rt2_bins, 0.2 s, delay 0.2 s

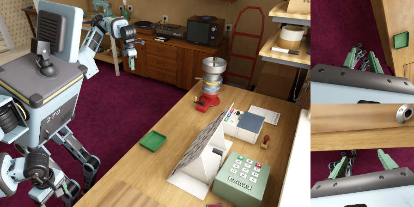R 418 -377 928, -1 1 -100, 0 -100 -1, 83. L 324 409 1101, 0 0 -100, 70 -71 0, 36. Base. Camera 963 -634 1687, -35 74 -58, 91 41 -3

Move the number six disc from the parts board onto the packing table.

0 138 94 116 128 128 128 63 128 128 128 128 128 128 172 128 128 128
